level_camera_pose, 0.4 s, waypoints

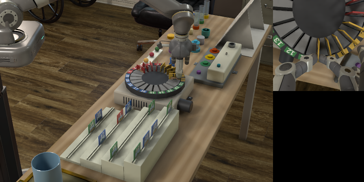R 187 971 1669, 1 100 7, 13 -7 99, 0, tips 0 -13 175, 30 100 175, 0 8 177, -30 100 175. Base. Camera 1104, 0 54 84, 100 0 0
R547743667501600507513493599000t500500500i500500500m500500500r500500500 B500500500

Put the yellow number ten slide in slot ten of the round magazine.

R547743667501600507513493599004t500497500m500503500
